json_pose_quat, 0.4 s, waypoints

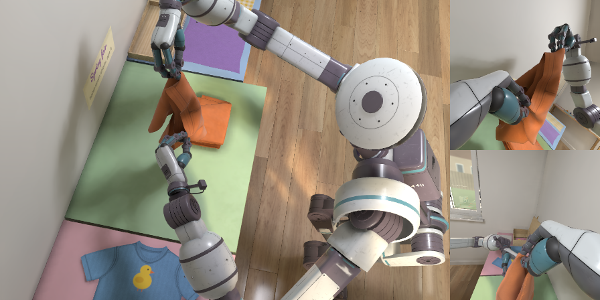R 731 -28 1275, -33 37 -87, 35 90 25, 0, tips 22 54 150, 31 70 154, 6 69 152. L 687 56 1061, -21 -93 -31, -90 31 -31, 0, tips 20 -55 151, 33 -65 154, 6 -67 154. Base. Camera 481 874 2389, 5 -52 -85, -98 -19 6
{"right": {"position": [0.731, -0.028, 1.275], "rotation": [0.196, -0.149, -0.955, -0.163], "gripper": 0.000, "thumb": [0.022, 0.054, 0.150], "index": [0.031, 0.070, 0.154], "middle": [0.006, 0.069, 0.152]}, "left": {"position": [0.687, 0.056, 1.061], "rotation": [0.391, 0.396, -0.707, 0.436], "gripper": 0.000, "thumb": [0.020, -0.055, 0.151], "index": [0.033, -0.065, 0.154], "middle": [0.006, -0.067, 0.154]}, "base": [0.000, 0.000, 0.000]}

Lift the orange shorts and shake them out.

{"right": {"position": [0.730, -0.024, 1.281], "rotation": [0.196, -0.130, -0.958, -0.163], "thumb": [0.025, 0.073, 0.141], "index": [0.029, 0.052, 0.146], "middle": [0.007, 0.064, 0.150]}, "left": {"position": [0.686, 0.046, 1.062], "rotation": [0.405, 0.380, -0.701, 0.448], "thumb": [0.022, -0.050, 0.151], "index": [0.030, -0.068, 0.153], "middle": [0.006, -0.070, 0.153]}}
